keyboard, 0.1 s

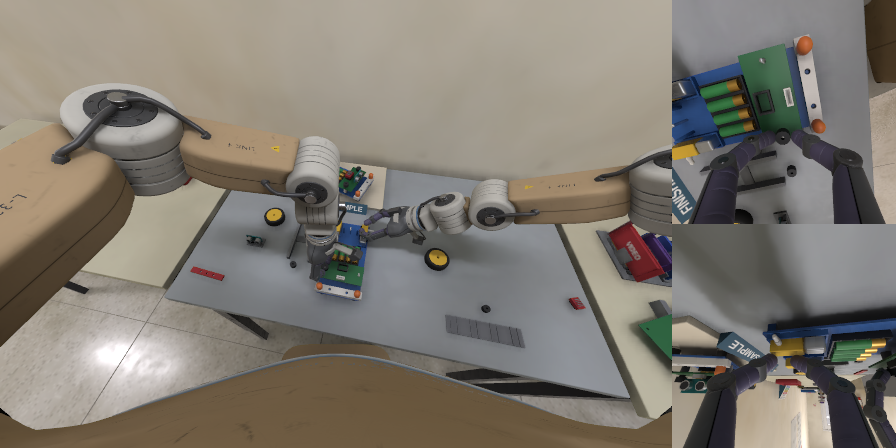R 84 529 368, -64 69 34, -47 0 -88, 14, tips 0 -16 146, 0 15 147. L -28 522 243, 1 100 0, -40 1 -91, 17, tips 0 17 145, 0 -17 146. Base. Head 0 54. Camera 1382, 0 81 58, 100 0 0

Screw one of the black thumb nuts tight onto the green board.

L> e1 x4 index 0 -5 0
